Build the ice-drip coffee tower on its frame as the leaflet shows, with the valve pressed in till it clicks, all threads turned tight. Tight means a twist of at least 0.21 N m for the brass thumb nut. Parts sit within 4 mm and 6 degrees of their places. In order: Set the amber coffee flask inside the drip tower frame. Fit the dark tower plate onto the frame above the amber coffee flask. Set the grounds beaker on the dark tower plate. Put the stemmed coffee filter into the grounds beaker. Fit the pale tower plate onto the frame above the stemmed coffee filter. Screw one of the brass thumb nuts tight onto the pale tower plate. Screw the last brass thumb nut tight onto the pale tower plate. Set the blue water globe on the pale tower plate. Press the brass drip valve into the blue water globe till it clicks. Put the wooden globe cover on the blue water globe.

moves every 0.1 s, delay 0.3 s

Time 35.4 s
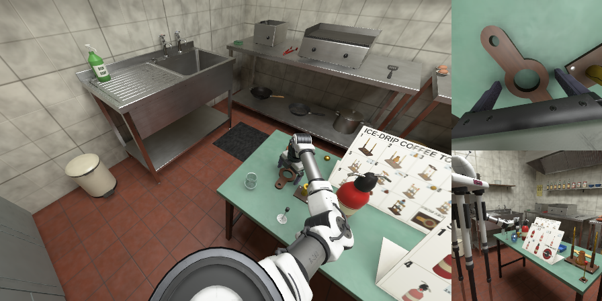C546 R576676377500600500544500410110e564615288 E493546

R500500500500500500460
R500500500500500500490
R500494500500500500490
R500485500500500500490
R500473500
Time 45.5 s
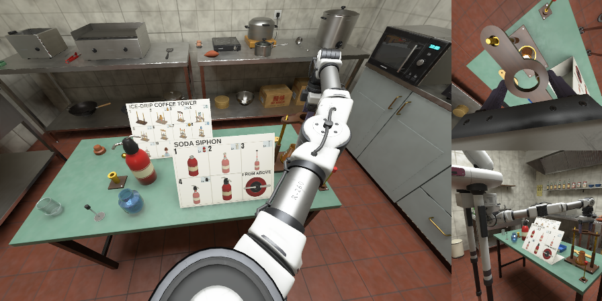C546 R583606398501600499474499403082e549560316 E493546

R500520500
R501531500
R500537500
R500540500
R500539500
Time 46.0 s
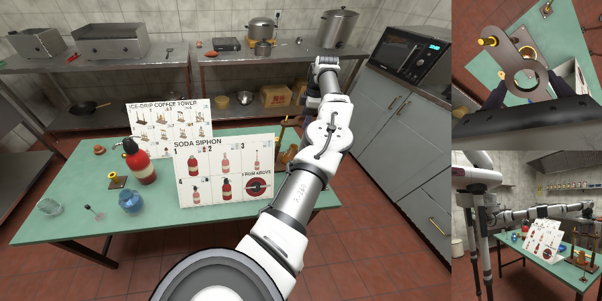C546 R583612398501600499474500403082e551562315 E493546

R501536500
R501531500
R500523500
R500517500
R500513500
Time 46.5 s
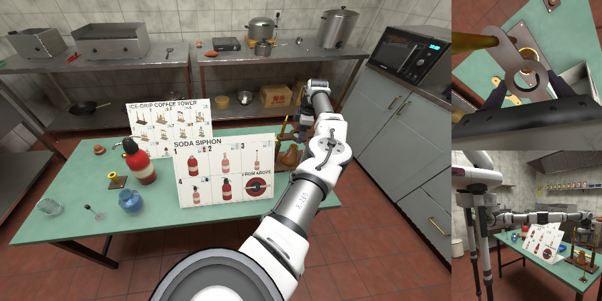C546 R583632398501600499474499403082e554572313 E493546

R500510500
R500506500
hold
hold
hold
